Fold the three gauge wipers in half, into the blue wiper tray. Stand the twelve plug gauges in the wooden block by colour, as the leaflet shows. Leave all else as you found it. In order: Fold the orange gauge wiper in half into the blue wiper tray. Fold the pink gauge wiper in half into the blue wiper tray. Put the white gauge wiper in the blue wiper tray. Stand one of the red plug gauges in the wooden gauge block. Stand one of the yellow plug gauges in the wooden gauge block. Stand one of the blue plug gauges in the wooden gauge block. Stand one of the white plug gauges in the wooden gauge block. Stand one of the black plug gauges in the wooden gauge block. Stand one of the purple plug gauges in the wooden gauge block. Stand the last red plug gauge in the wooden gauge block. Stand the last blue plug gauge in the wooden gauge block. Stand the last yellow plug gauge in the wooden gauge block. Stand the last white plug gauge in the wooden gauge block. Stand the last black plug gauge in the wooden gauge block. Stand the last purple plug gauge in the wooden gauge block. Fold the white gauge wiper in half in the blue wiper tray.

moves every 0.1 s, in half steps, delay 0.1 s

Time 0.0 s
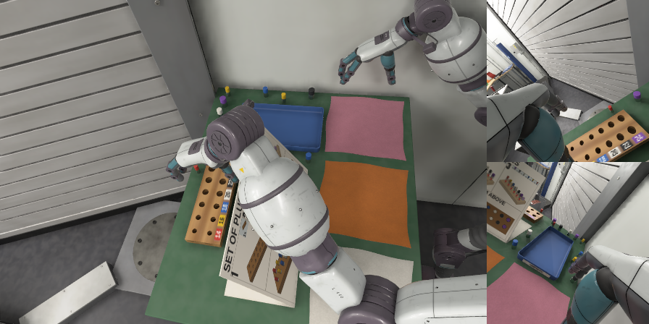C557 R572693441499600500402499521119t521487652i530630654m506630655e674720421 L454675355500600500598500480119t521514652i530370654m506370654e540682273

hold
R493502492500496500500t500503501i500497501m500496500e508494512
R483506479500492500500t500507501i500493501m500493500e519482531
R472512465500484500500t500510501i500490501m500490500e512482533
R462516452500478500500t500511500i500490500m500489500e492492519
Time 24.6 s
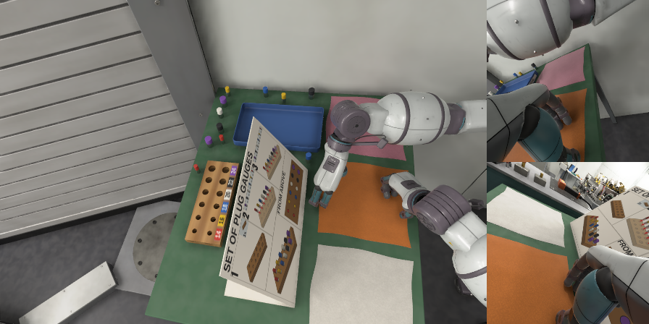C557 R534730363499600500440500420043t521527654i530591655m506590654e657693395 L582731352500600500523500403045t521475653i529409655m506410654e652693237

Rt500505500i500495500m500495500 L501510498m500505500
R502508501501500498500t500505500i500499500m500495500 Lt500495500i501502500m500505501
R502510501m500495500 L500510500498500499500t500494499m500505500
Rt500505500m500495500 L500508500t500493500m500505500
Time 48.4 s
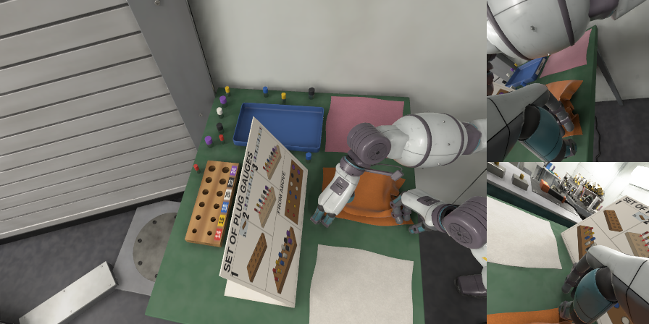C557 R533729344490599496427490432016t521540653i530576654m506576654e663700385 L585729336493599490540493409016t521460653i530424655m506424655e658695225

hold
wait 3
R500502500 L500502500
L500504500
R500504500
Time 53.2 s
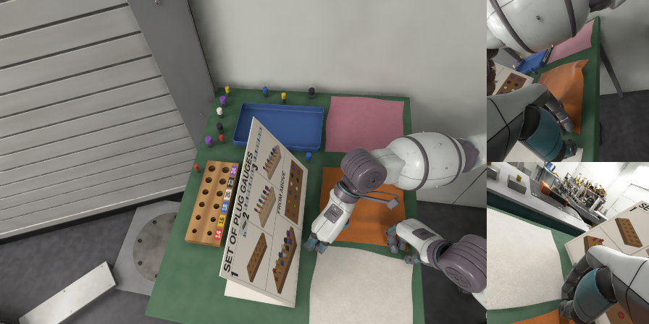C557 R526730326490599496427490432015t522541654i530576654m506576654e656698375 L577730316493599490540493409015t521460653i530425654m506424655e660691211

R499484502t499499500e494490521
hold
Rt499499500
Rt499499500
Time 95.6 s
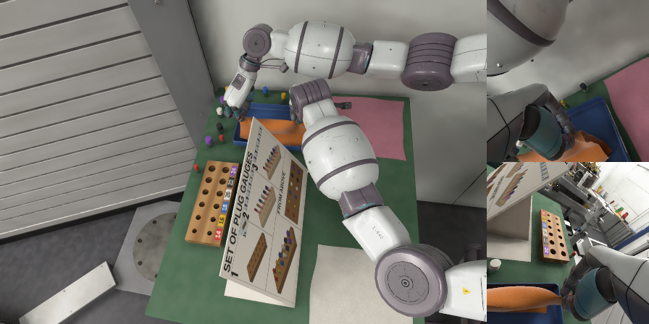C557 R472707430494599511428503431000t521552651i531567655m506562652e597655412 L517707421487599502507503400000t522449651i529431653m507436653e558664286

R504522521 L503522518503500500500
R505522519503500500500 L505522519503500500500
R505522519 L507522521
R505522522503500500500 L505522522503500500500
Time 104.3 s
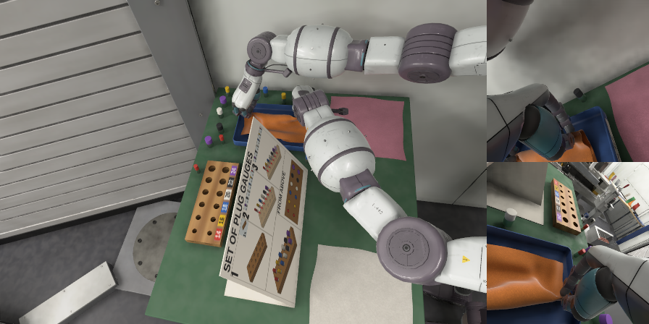C557 R475724448496597525428515432000t521552651i531567655m506562652e594648412 L521724438490598515508516402000t522449651i529431653m507436653e560660297

Le498498499
R500498500
hold
hold
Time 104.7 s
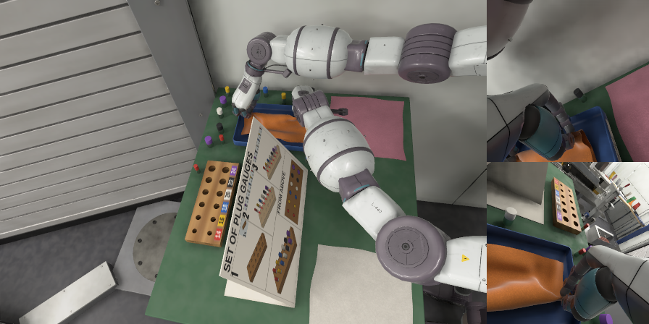C557 R475724448496597525428515432000t521552651i531567655m506562652e594649412 L521724438490598516508516402000t522449651i529431653m507436653e560660297

hold
Lm500503499
Rt502505498i499495497m500505501 Lt501495498i500502499m499497500
Rt501490501i499508500m500510501 Lt500509501i500492501m499487501
Rt501480502i499517500m500523503 Lt500519502i500485501m500481501
Rt501478502i500518500m500519501 Lt500520502i500484501m500483501
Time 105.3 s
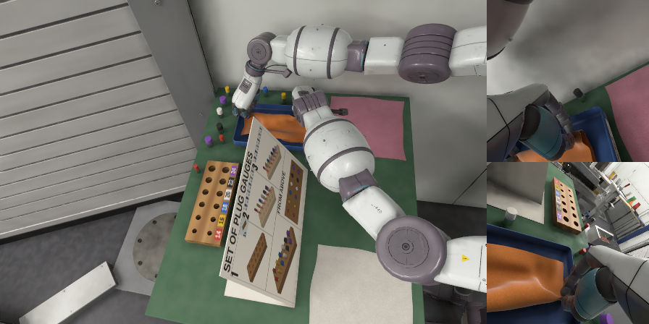C557 R475724448496597525428515432000t521551651i530569654m506566653e594649412 L521724438490598516508516402000t522450651i529430653m506432653e560660297

Rt500487501i500511500m500512501 Li500490501
Rm500504500 Li500497500
Lt500501500
Rm499503500
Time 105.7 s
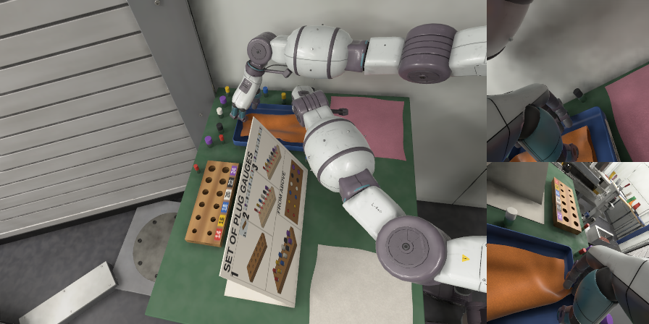C557 R475724448496597525428515432033t522531653i530585654m506584654e594649412 L521724438490598516508516402034t522469653i530415654m506415654e560660297

Rm499503500
Rm499503501
Rm500502501
hold
hold
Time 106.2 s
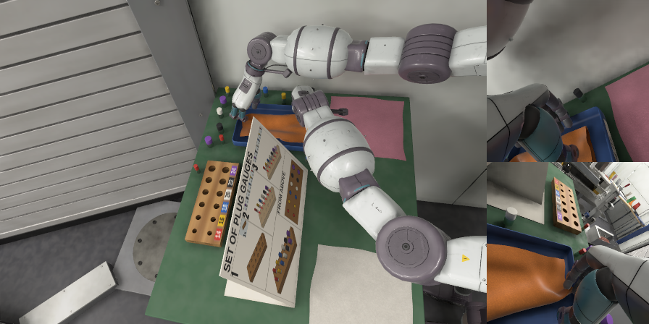C557 R475724448496597525428515432035t522530653i530585654m506586654e594649412 L521724438490598516508516402033t522469653i530415654m506415654e560660297

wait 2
R500492500 L500494500
R500484500 L500484500
R499474502m500500501 L500474500
R500470500m500499500 L501468498
R500464497497500500500 L499464494
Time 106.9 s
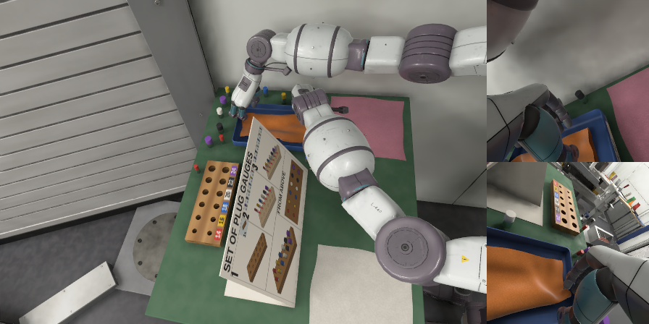C557 R475721448496597525428515432035t522530653i530585654m506587655e595650414 L521721438490598516508516402033t522469653i530415654m506415654e559658296

R499462492 L496460492499502502500
R496460489494500501500 L496460489496502502500
R497464488494500501500 L497462488494500501500
R497466488494500501500 L497468488
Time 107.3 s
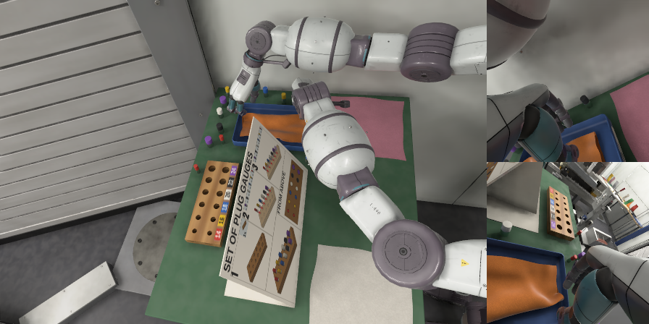C557 R475713446496597522428512431035t522530653i530585654m506586655e596650415 L521713436489598514507515401033t522469653i530415654m506415654e556655293

R497472488 L496470489496500499500
R497478490497500500500 L497476490
R498482493 L498482493497500500500
hold
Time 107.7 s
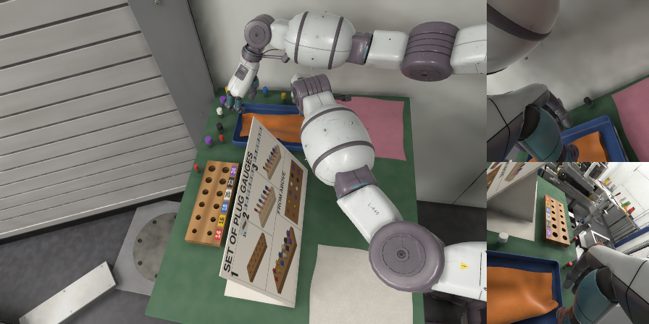C557 R474707444495598520428511431035t522530653i530585654m506586655e597650415 L520707434489599512507513401033t522469653i530415654m506415654e554653292

L500498500
hold
hold
Rt500501500m500498500 L500496490497500500500t500502500i500497500m500497500
R500502497t500505500i500496500m500494500 L502494478494500501500t500505500i500495500m500495500e488488483
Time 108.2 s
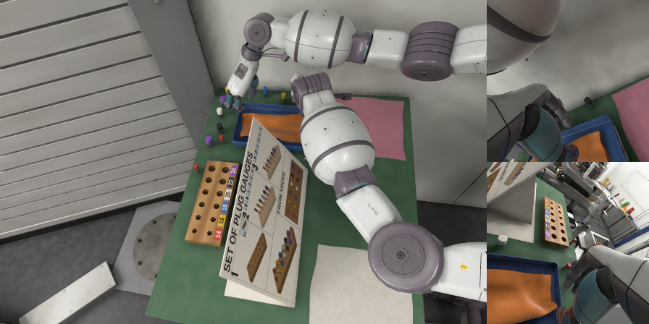C557 R474706443495598520428511431035t522530653i530585654m506586655e597650415 L520706434489599511507512401033t522469653i530415654m506415654e553653292

R498504496t500508500i500493500m500491500 L502490466493500499500m500495500
R499506494t500510500i500490500m500489499 L508488458491500498500
R498508496503500500500t500509500i500490500m500494499 L511488450490500500500
R500512497t500503500i500496500m500496500 L518488448490500500500
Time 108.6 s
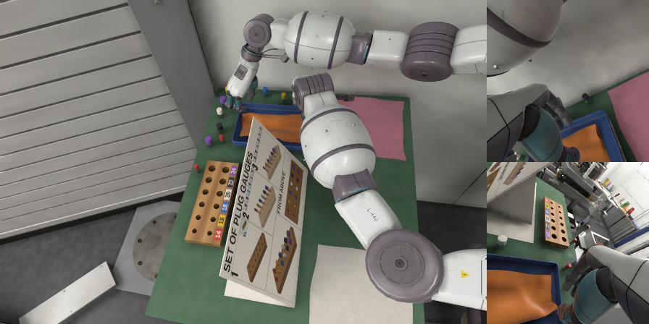C557 R474707443495598520428510431019t522538653i530579654m506577655e597650415 L521705427489599507507507401043t521474653i530410654m506410654e551651287

R500514497503500500500t500503500i500497500 L523492449490500497500
R500516497t500503499m500498500 L530494452491500498500
R498520499503500500500t499500500i500499500m500499500 L538498456
R500522500t500501500i500499500m500499500 L542500460
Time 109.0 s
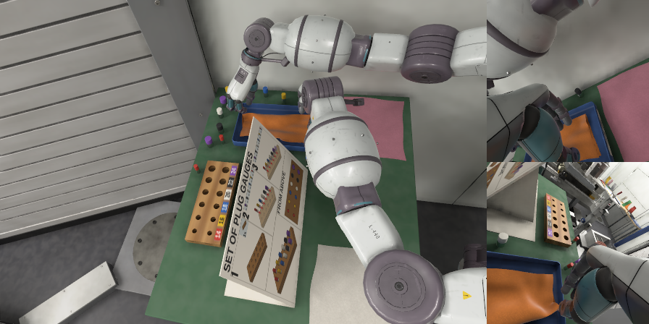C557 R474710442496598522428512431009t522543653i530573654m506573654e597651414 L526703417489599501507501400043t521474653i530410654m506410654e548650278

R500524500503500500500t500507498i500495498m500497499 L547502463497500498500e496506463
R499524502t500501500i500499500m500499500 L551504469e498506468
R499524504m500501500 L551506471500500497500e501510470
R501528506503500500500 L552510473500498497500
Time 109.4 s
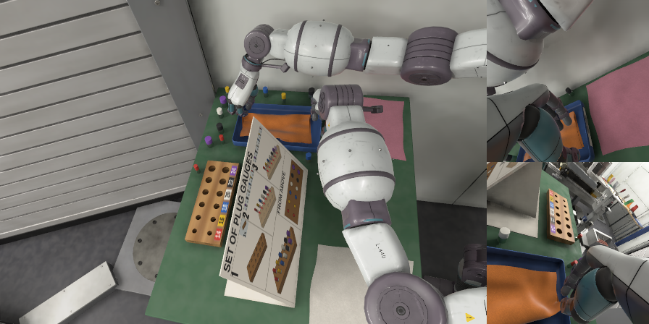C557 R474715442496597523428513431004t522546652i530570654m506571654e596651413 L537703408489599499508500400043t521474653i530410654m506410654e548653268

R502528504 L553510476
R500526503i500501500 L553510478498498499500
R501524506503500500500 L555510480500498497500
R501524506 L556510481500496497500
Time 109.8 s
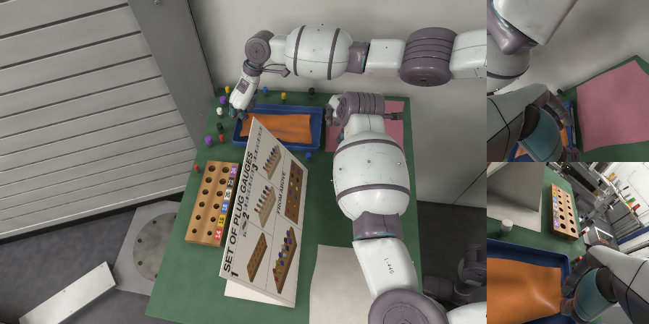C557 R474720443496597524428514432007t521544653i530572654m506572654e595651412 L546705404490599499509500400043t521474653i530410654m506410654e549656264

R502524507503500500500 L554512484
R503520510 L556512488498496499500
R503518515503500500500 L556514491500496497500
R505518519503500500500 L556514494500494497500e511520499
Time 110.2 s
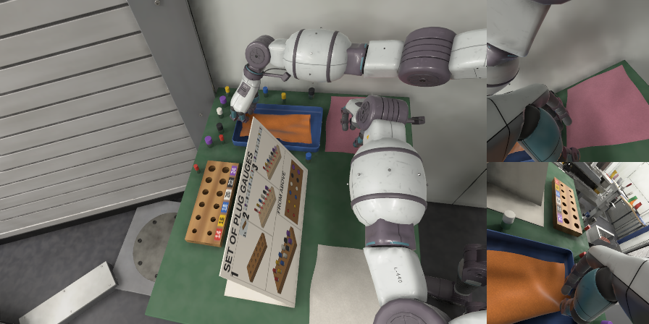C557 R474725445497597526429516432007t521544653i530572654m506573654e594650411 L558707400491600499512500401043t521474653i530410654m506410654e551661261

R504516521504500501500 L552516496498494499500e513518503
R505518522504500498500 L544516499500494500500e512520507
R503514522m500503502 L531512506501496498500
R499508517m500503501 L519510505
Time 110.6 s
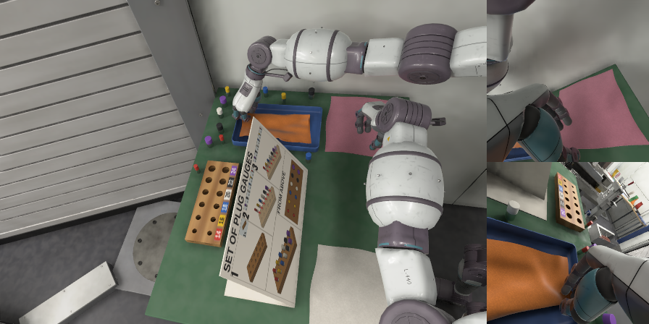C557 R475728449496596528429517432007t521544653i530572654m506571653e592647411 L569710399492600499516500401043t521474653i530410654m506410654e554665262

Rm500503502 L510504503498498499500
hold
Ri500501501m499502501 L502500501500500500500
L499500502
